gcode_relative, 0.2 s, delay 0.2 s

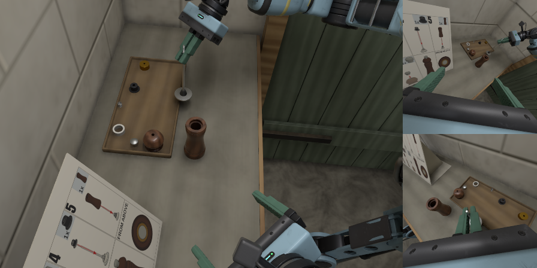R 542 -382 184, 46 52 -72, 75 -66 1, 4. L 413 81 280, 47 -68 -56, -68 -68 25, 110. Base. Camera 462 279 766, 2 -60 -80, -99 -9 5

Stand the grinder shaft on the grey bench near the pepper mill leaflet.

T1 G91 G1 X-37.1 Y28.7 Z4.8 A-0.2 B-0.1 C0.6 S0.0
